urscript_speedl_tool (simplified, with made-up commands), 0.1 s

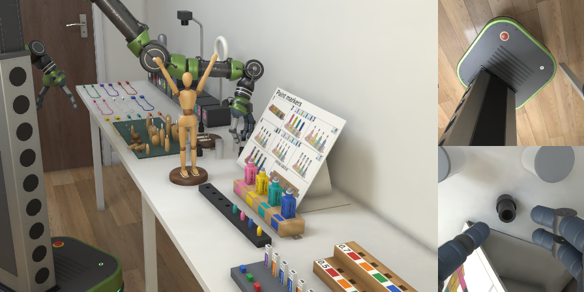R 88 616 1802, 6 100 7, 62 -9 78, 37, tips 0 -28 145, 12 26 147, -12 26 147. L -666 596 2115, 0 100 0, 100 0 -1, 126, tips 0 75 145, 12 -74 147, -12 -74 147. Base. Camera 697, 0 34 94, 100 -1 0

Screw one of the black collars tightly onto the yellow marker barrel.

right: speedl(in_tool([0.001, 0.001, 0.007, 0.00, 0.00, 0.00]), a=5)
right: rq_move(181)
right: set_thumb([0.000, 0.000, 0.000])
right: set_index([0.000, 0.000, 0.000])
right: set_middle([0.000, 0.000, 0.000])
left: speedl(in_tool([0.000, 0.000, 0.000, 0.00, 0.00, 0.00]), a=5)
left: rq_move(0)
left: set_thumb([0.000, 0.000, 0.000])
left: set_index([0.000, 0.000, 0.000])
left: set_middle([0.000, 0.000, 0.000])
set_base([0.000, 0.000, 0.00])
